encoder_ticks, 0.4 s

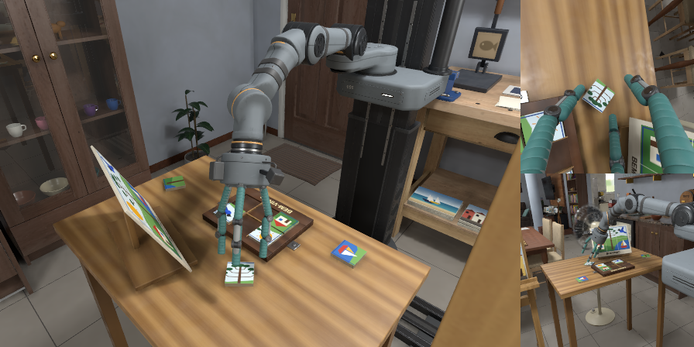R joints 11 -20 74 46 15 39 35, 841 145 62, 43 31 -85, 68 51 53, 85. Torso joints 816. Base. Camera 1178 521 555, -62 -59 -52, -68 73 -1
2170,1817,2891,2571,2222,2486,2447,85,816,0,0,2048

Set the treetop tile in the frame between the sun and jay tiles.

2191,1816,2954,2474,2307,2526,2306,85,816,0,0,2048
